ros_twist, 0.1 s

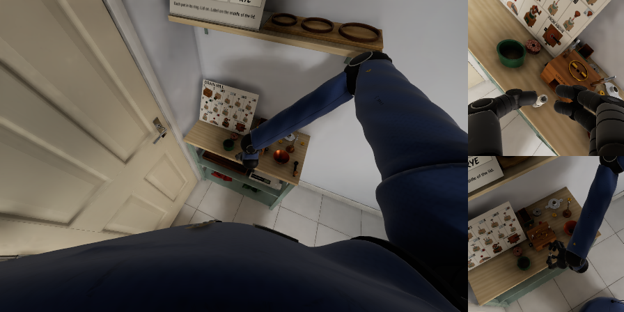R 666 -8 106, 68 5 -73, 39 -87 31, 28, tips 0 -26 158, 15 25 160, -15 25 160. Base. Camera 125 6 930, 51 7 -86, 13 -99 0

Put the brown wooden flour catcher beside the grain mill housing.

twist: {linear: {x: 0.031, y: 0.000, z: -0.086}, angular: {x: 0.00, y: 0.00, z: 0.00}}
gripper: {position: 0.026}
thumb: {thumb_x: 0.000, thumb_y: 0.014, thumb_z: 0.000}
index: {index_x: 0.000, index_y: -0.019, index_z: 0.004}
middle: {middle_x: 0.000, middle_y: -0.019, middle_z: 0.004}
cmd_vel: {linear: {x: 0.000, y: 0.000}, angular: {z: 0.00}}
